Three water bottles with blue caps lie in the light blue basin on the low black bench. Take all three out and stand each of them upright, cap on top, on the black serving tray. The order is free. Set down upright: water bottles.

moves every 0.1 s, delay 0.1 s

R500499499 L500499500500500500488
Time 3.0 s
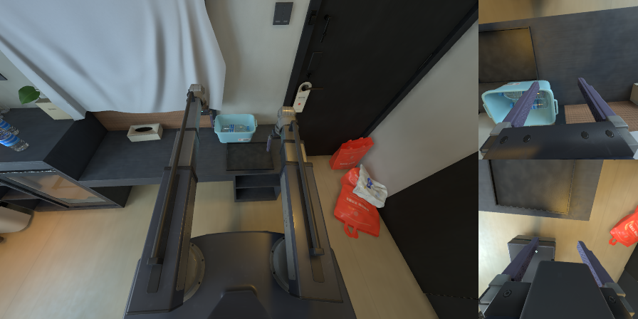C554 R550675394500600500600500505080e548612368 L445675439500600500400500495080e446612414

R505499496502501500500 L507499504501496498500
R513499490506503500500 L518499511501489495484
R522498488510505499500 L530498518501482492500
R529496492514506498500 L539497523501477489493
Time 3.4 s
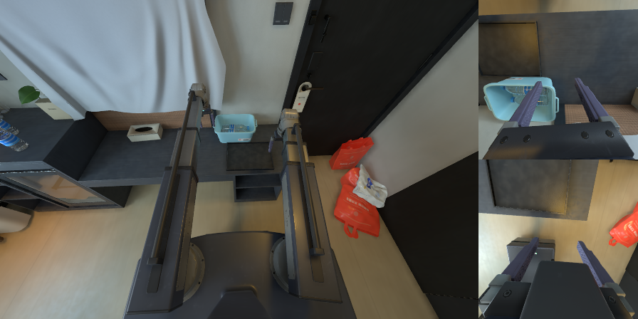C554 R553675391501600505600499502080e550612365 L450675442504600501401505485064e448612416

R533493499517507497500 L546495526500473486500
R535490503519507497500 L549494528498471485496
R537487506520507496500 L550492528496470485500
R537484508520507495500 L551491527494470484496
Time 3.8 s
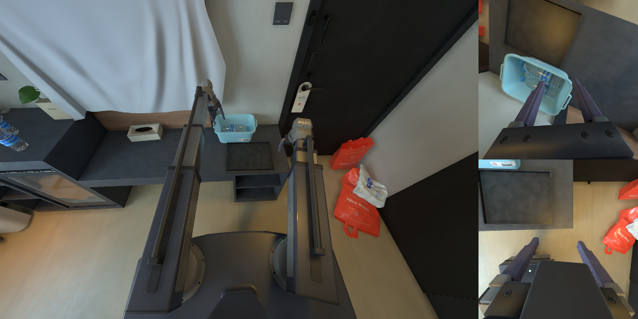C554 R567672391506595529600497492080e557612350 L469674454522597505417522448055e454612424

R537481509519508495500 L551489525493471484500
R537478509519507494500 L550488525492471484496
R537475509519507494500 L550486523490472484500
R537472508519507493500 L549485522488473483496
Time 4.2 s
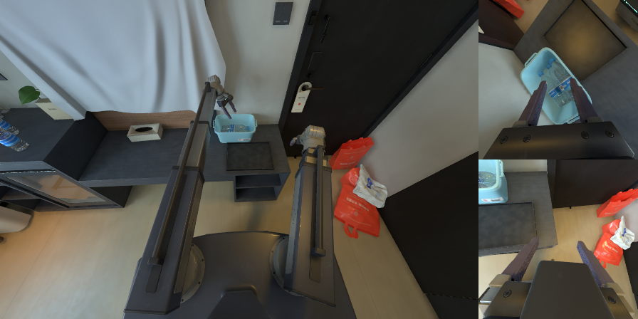C554 R583665395517583553598493480080e564612339 L491670464541591508452529417047e463612433

R537471507519506493500 L547484521487475484500
R534471506517506493500 L544484519487477485496
R529473505515505494500 L537485516488480487500
R523477504512504495500 L528488511489485490500
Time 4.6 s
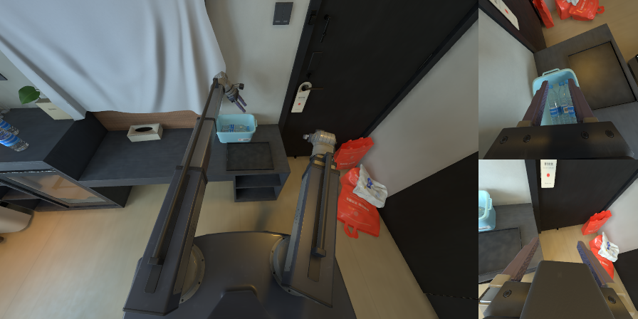C554 R598653398529565570595491469080e569612332 L510664473557582509490518402039e471612442

R515484502508503497500 L518491507493491493500
L508495503497496497500
R501497500501500499500
hold
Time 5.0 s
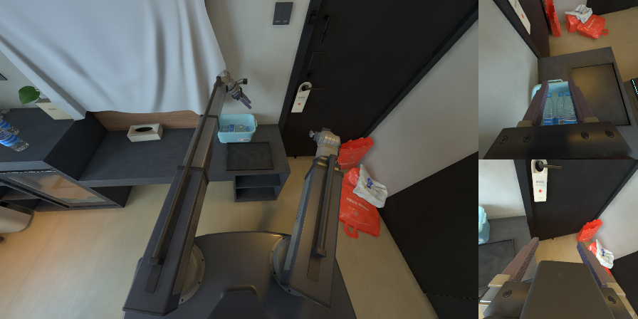C554 R603648399534557575593490465080e572612329 L517661476562578509503509400039e475612445

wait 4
R498499499 L499498499
hold
hold
hold
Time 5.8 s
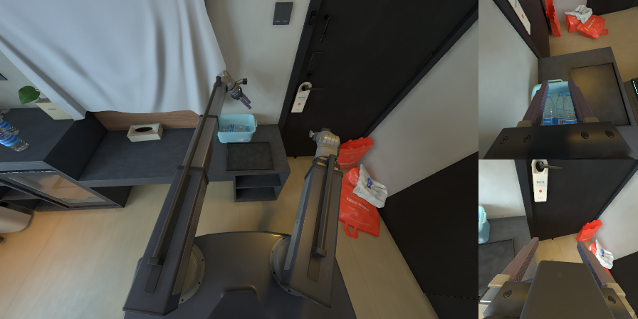C554 R603648399534557575593490466080e571612329 L516661476563577509503509400039e474612445

L499499499
R500502500e500503500 L499502499e500503499
R500507500e500508500 L500506499e500508499
R500513499e500514500 L500512500e500514499
R500518499e500518500 L500518500e500518500
R499523499e500522501 L499523500e501522500
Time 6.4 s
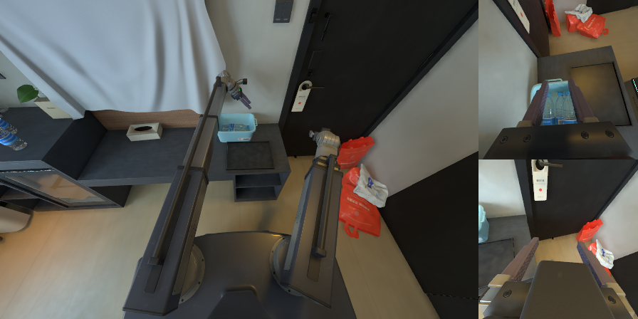C554 R603649399534557575593490466080e571612329 L516661476562578509502509400039e474612445

R499527500e501523502 L500527499e502523500
R500528500e501523503 L500527499e503523500
R500526500e501523502 L500526499e502523500
R500526499e500523501 L499526500e501523500
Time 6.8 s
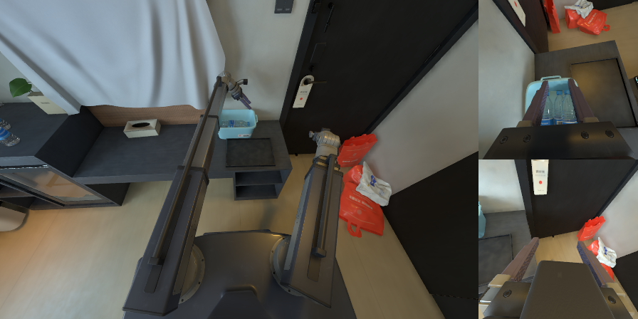C554 R603649399533558574593490466080e572612330 L516662475561579509502509400039e475612445

R499525499e500523500 L499526500e500523500
R499524499e500523500 L499525500e500523499
R499524499e500523500 L499524499e500523499
R500526500e500523501 L500526499e500523499
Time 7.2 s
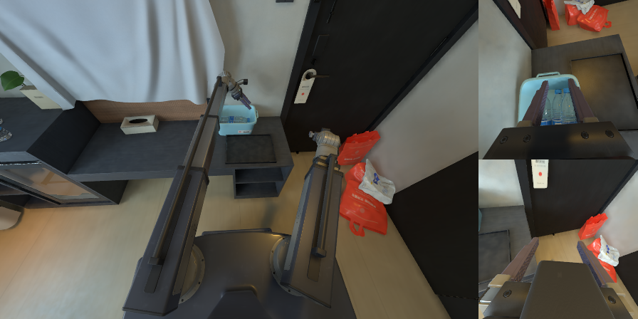C554 R603649399533559574593490466080e572612330 L516662476561579509502509400039e475612445

R500525500e501523501 L500525499e501523499
R500524500e500523500 L500524500e500523500
R500524499e500523500 L499525500e500523500
R500525499e500523500 L499525500e500523500
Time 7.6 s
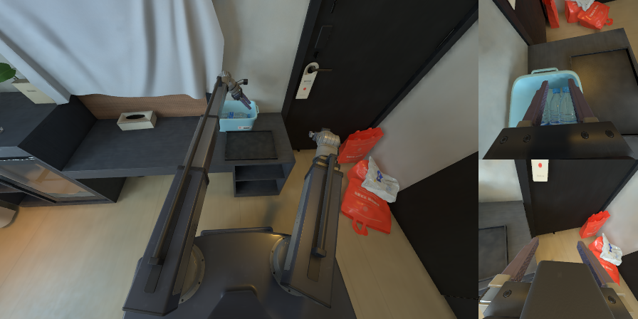C554 R603649399533559574593490466080e572612330 L516662475561579509502509400039e475612445

R499524499e500523500 L500524499e500523499
R499524499e500523500 L500525499e500523499
R500524500e500523501 L500525500e500523499
R500524500e500523501 L500524500e500523500
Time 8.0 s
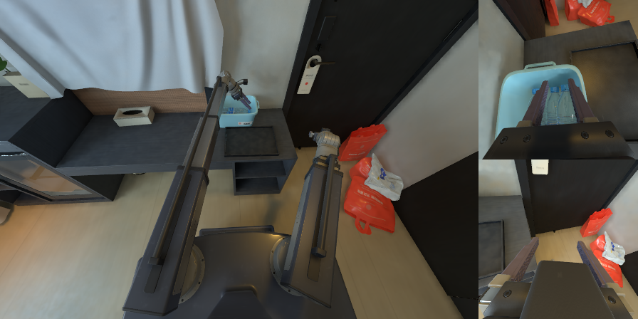C554 R603649399533558574593490466080e572612330 L516662475561579509502509400039e475612445

R500521500e499523499 L500521499e498523499
R499516499e499520498 L499516499e496520499
R499509499e499512499 L499509500e497512499
hold
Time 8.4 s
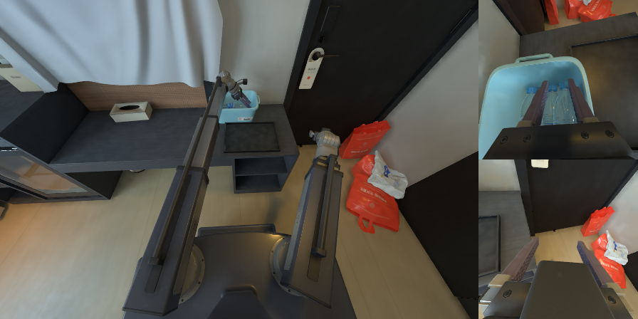C554 R603649399534557575593490466080e571612329 L516661475562578509502509400039e474612445

R500499500
hold
hold
hold
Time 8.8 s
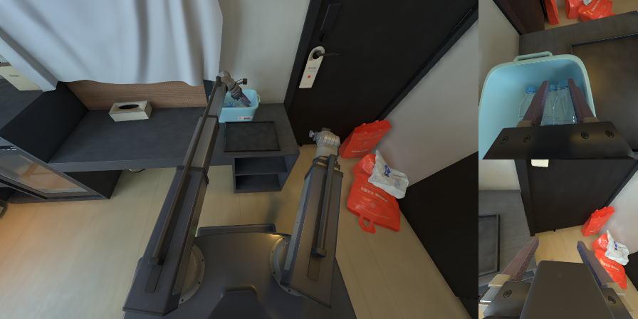C554 R603648399534557575593490466080e571612329 L516661476562578509502509400039e474612445

L501506494497498505497
L501512490493495509500
L501514491494495511500
L498513495497497511500
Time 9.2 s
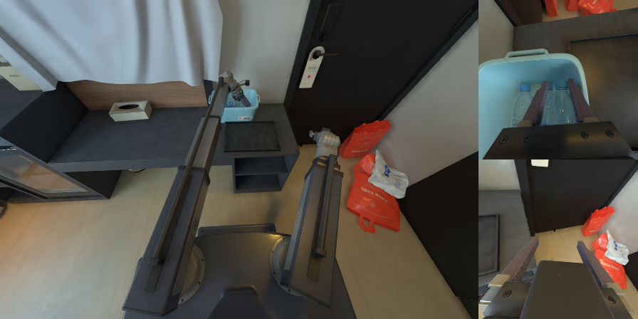C554 R603648399534557575593490466080e571612329 L516664473556583507506504400039e478612444

L500512497500499512500
L500510498501499511500
L501506498500500507500
hold
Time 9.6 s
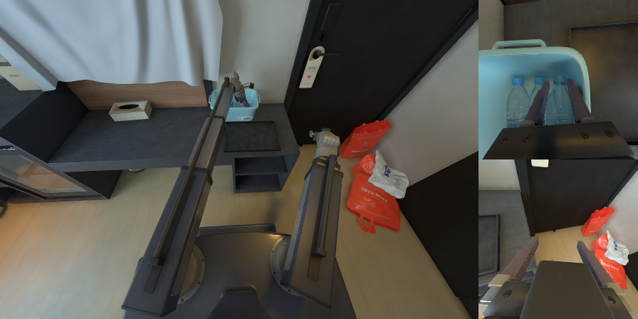C554 R603648399534557575593490466080e571612329 L516669473543590508508504400035e485612444

L501500498
hold
hold
L501493498500501494497
L501486498500501488500
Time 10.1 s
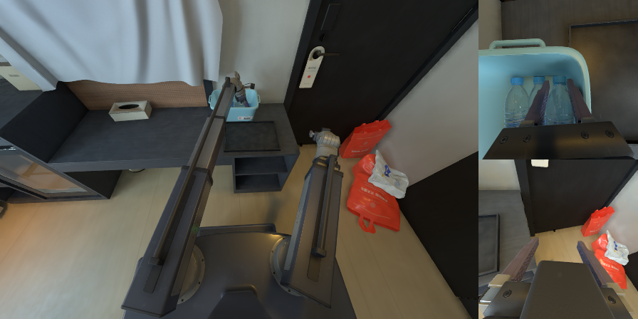C554 R603648399534557575593490466080e571612329 L516669473541591507508504400036e486612444

L501482498500501485500
L500482498499501486500
L500488499499501492500
L499494500500501497500
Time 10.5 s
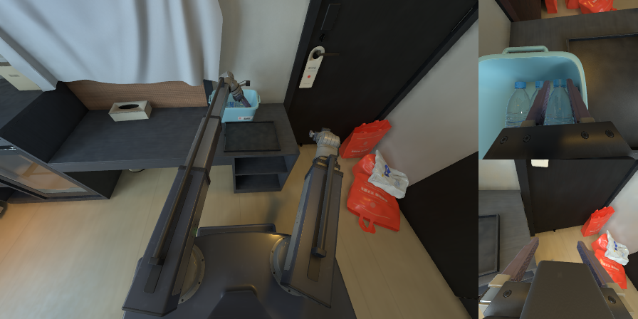C554 R603648399534557575593490466080e571612329 L517664472557582506507502400032e478612444

hold
L499498500500500500500
hold
hold
R500501499 L500501500
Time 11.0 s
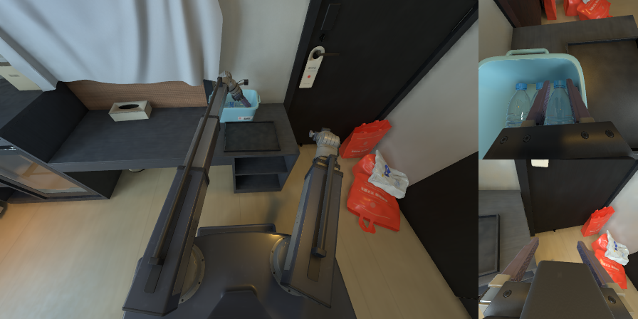C554 R603648399534557575593490466080e571612329 L516663472560580505506501400032e476612444

R500508499e500509500 L500508500e500509500
R500516499e500517500 L500516500e500517500
R500521500e500522500 L500520500e500522500
R500519500e500520501 L500518499e500520499
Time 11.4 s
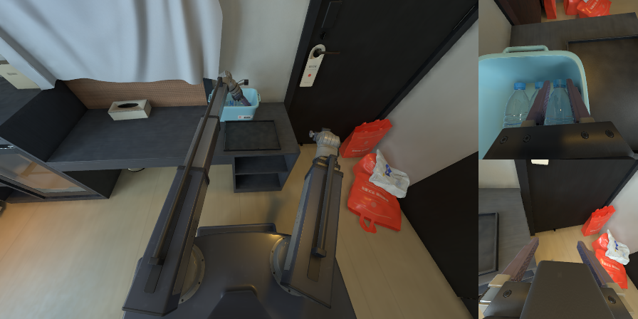C554 R603648399534557575593490466080e571612329 L516663472559580505506501400032e476612444

R499512500e500513500 L500511499e500513499
hold
L500499499
R500498499
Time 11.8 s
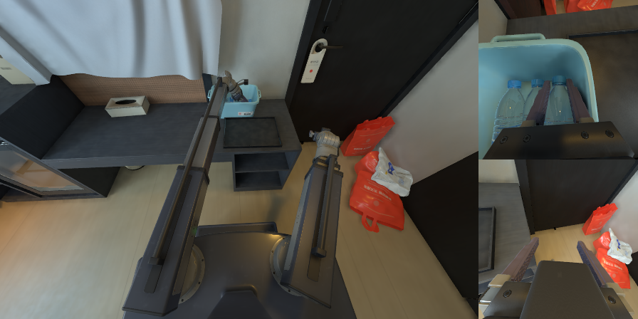C554 R603648399534557575593490466080e571612329 L516663472560580505507501400032e476612444

hold
hold
L500501499500500502500
L500503499500500504467
hold
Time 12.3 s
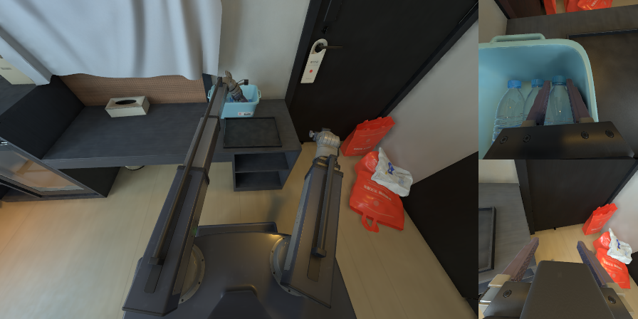C554 R603648399534557575593490466080e571612329 L516663472559581505507501400032e476612444

L500501499
hold
hold
hold
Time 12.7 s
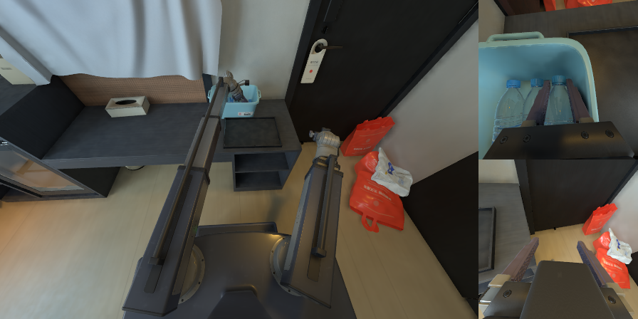C554 R603648399534557575593490466080e571612329 L516664472557582505506502400032e478612444

L500500500
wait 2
L500496501500499498500
L499492502500499494500
L499486504500498491500
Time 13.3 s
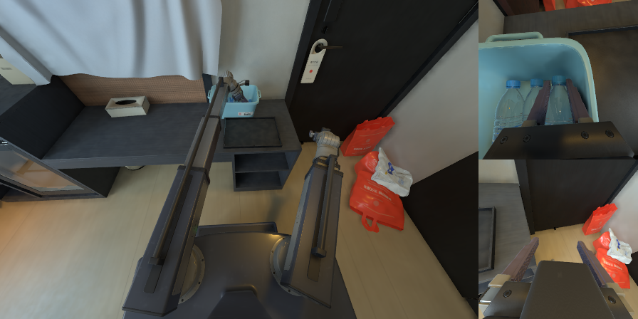C554 R603648399534557575593490466080e571612329 L516664472557582505506502400031e477612444

L497482505500497488500
L497480507501496488500
L496479509501496488500
L495482511502495491500
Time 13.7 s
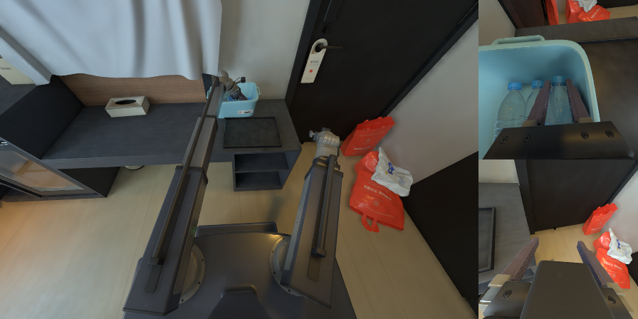C554 R603648399534557575593490466080e571612329 L516658474568573507508501400021e471612445

L496489511503496494500
L499494506
L500497502501499499500
L500499500
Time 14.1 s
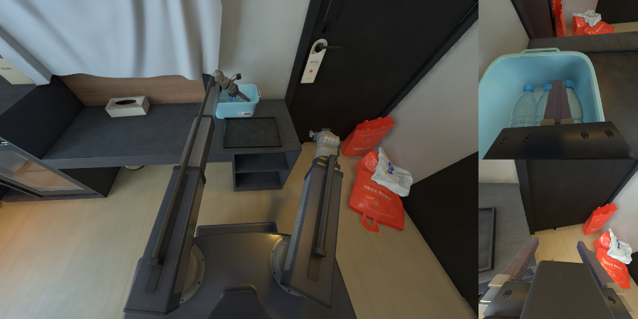C554 R603648399534557575593490466080e571612329 L515654479574566512513503401000e467612446

hold
L500499500
L499498499500500500540
L493495498500500498540
L486492497500501496540
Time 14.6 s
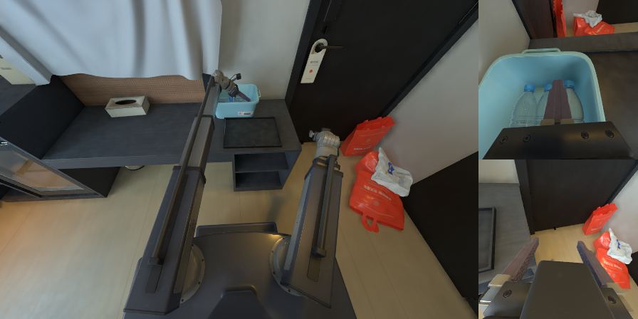C554 R603648399534557575593490466080e571612329 L515654479574566513514503401000e466612446

L476489496500502494540
L469488495500502494539
L463489494499502494500
L459491494499502495500
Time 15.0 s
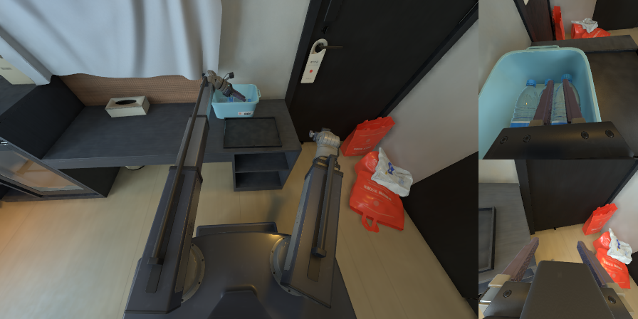C554 R603648399534557575593490466080e572612329 L506650477579560511512502401022e456612445

L457495493499503498500
L458499493498503500500
L460504493498503503500
L465509493498502506500
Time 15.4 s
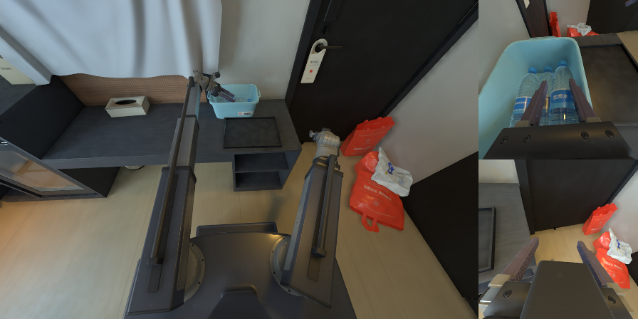C554 R603648399534557575593490466080e572612329 L488649475582557507509500400043e439612445

L475511494499501507500
L484511496499501507500
L493507495499500505500
L499503491500498502500
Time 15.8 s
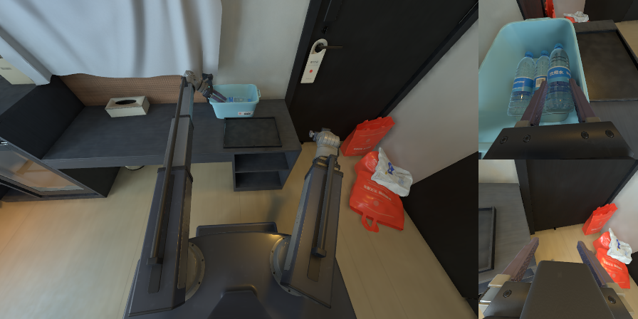C554 R603648399534557575593490466080e572612329 L477653472576564504507499400043e432612445

L500501485500497501500
L501500480499497501500
L502500476499497500500
L502500474499496500500
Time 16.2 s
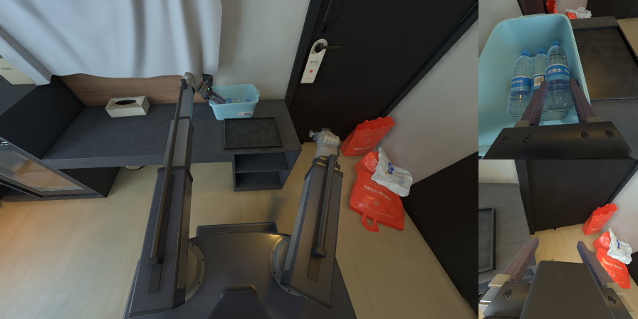C554 R603648399534557575593490466080e571612329 L477654468575566508511499401044e433612439

L502500474499496501500
L502501475498497501500
L502501477498498501500
L502500481499498500500
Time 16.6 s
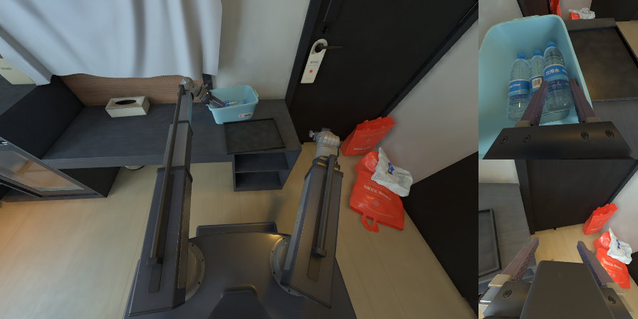C554 R603648399534557575593490466080e571612329 L477653459575565512517500401043e433612427

L502500487
hold
hold
L502501495498500501500
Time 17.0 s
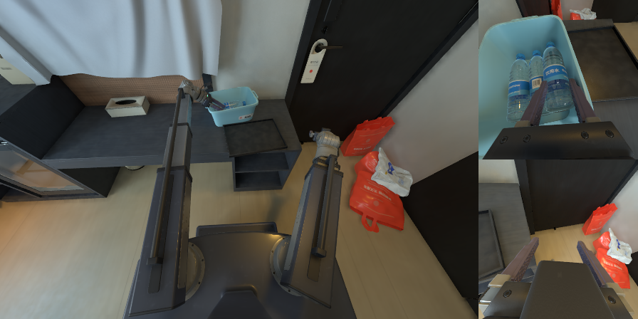C554 R603648399534557575593490466080e572612329 L477653455574565514519500402043e434612421

L502501492498499501500
L502500489499498500500
L502500490
L501500492
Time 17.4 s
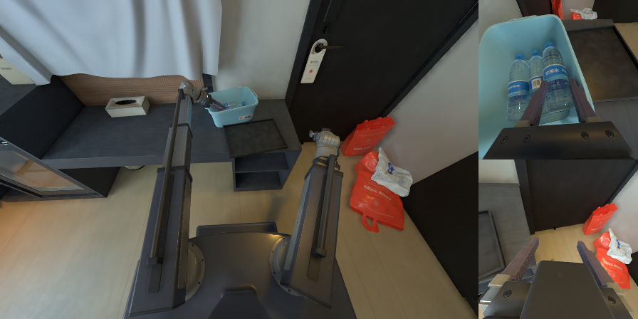C554 R603648399534557575593490466080e572612329 L477654453574565516521499402044e434612418

L502500496
L504496501499500498500
L509491506500500495500
L518488514501499493500
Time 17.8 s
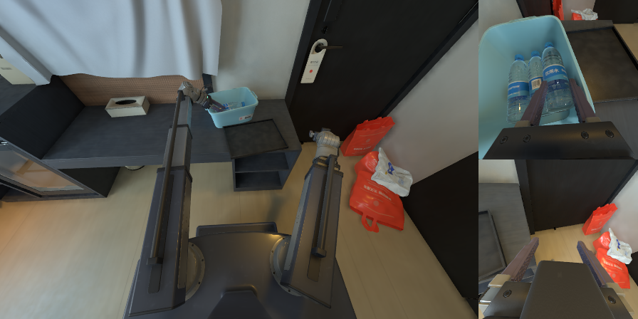C554 R603648399534557575593490466080e572612329 L478653452575565516522499402043e434612417

L526488522501497494500
L534493527501496497500
L538498530500496500495
L541504531499495503500
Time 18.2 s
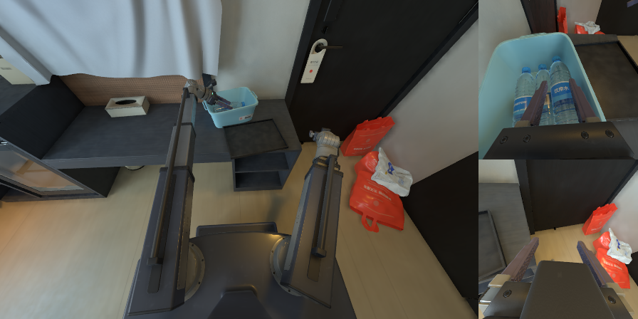C554 R603648399534557575593490466080e572612329 L488649460579559519525499403043e441612423

L539508530499495505500
L535510527499496506500
L530511524498496507500
L525510519498497507500
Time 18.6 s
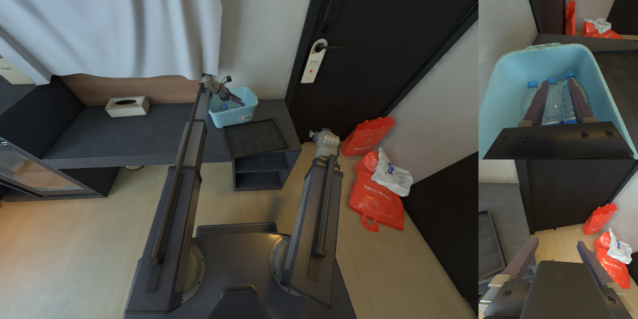C554 R603648399534557575593490466080e571612329 L504653472573564523531499405038e458612433

L518508513498498505500
L508504507499498503500
L503501502
hold
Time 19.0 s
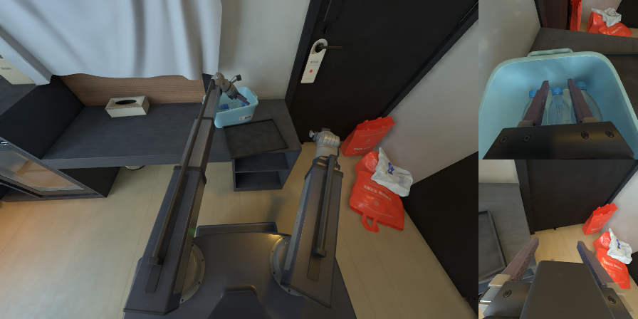C554 R603648399534557575593490466080e571612329 L512656479567570523534498406038e468612439

hold
hold
hold
R500501500 L499501500
R499507500e500509500 L499507500e499509500
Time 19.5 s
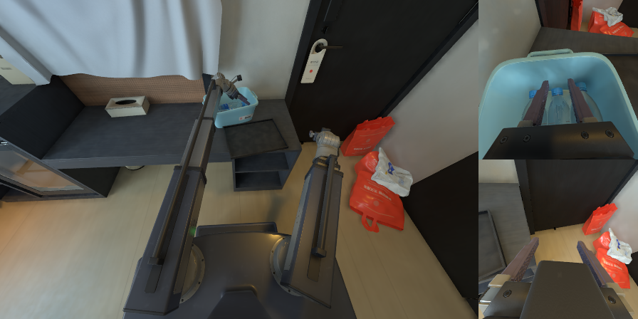C554 R603648399534557575593490466080e571612329 L512656479567570524535499406038e468612439

R499515500e500516500 L500514500e500516500
R500518499e500519500 L500517499e500519500
R500514499e500515500 L500514499e500515500
hold
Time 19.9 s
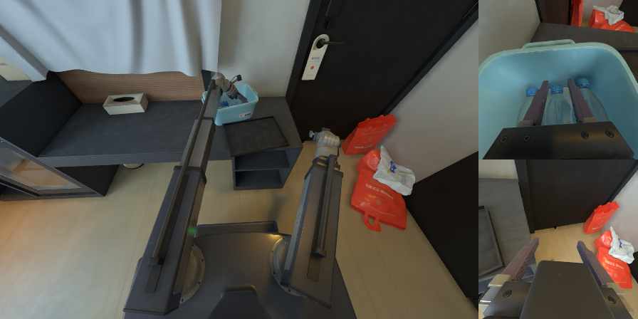C554 R603648399534557575593490466080e571611329 L512656479567570524535499406038e468611439

hold
R500498500 L500498500
hold
hold
L498507503499498505500
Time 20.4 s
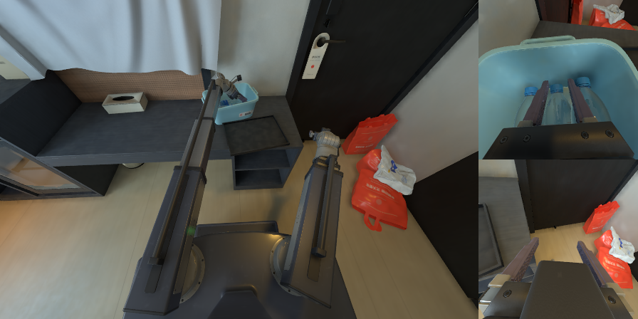C554 R603648399534557575593490466080e571612329 L512656479567570524535499406038e468612439

L497515506498496511500
L499519505496497514500
L500519502495499514500
L501517501495500514500
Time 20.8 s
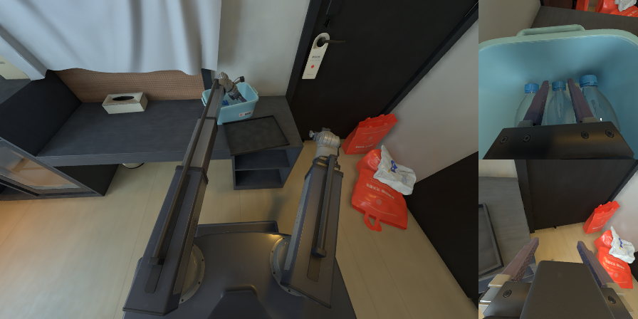C554 R603648399534557575593490466080e571612329 L512662480557579524538500408038e473612441

L500515500496500513500
L500508499497500508500
L500502499499500503500
hold
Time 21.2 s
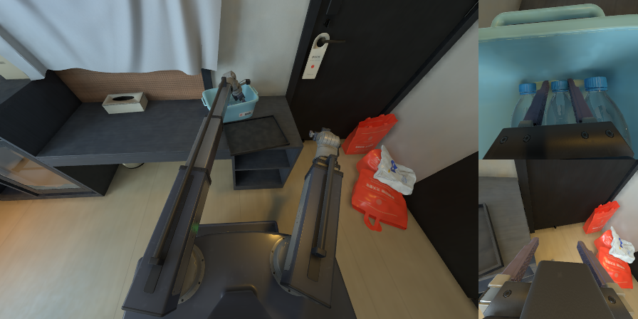C554 R603648399534557575593490466080e571612329 L512668481543588518538501407038e481612444

L500499499501500500462
hold
hold
hold
hold
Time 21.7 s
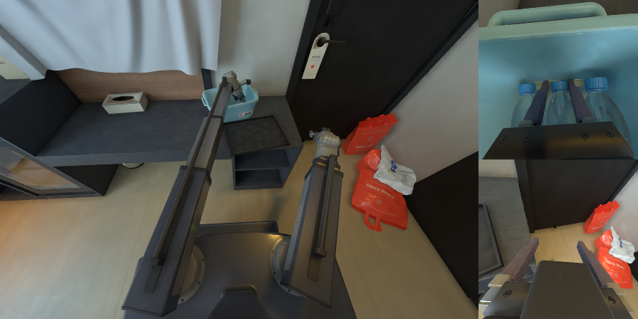C554 R603648399534557575593490466080e572612329 L512668481542589518538501407038e482612444

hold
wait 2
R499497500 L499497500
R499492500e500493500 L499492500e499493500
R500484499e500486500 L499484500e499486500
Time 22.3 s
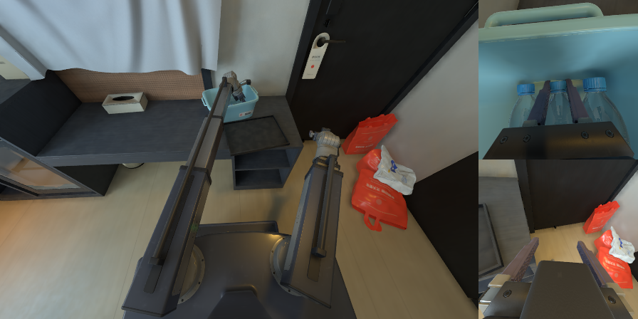C554 R603648399534557575593490466080e571612329 L512668480542589518538501407030e482612444

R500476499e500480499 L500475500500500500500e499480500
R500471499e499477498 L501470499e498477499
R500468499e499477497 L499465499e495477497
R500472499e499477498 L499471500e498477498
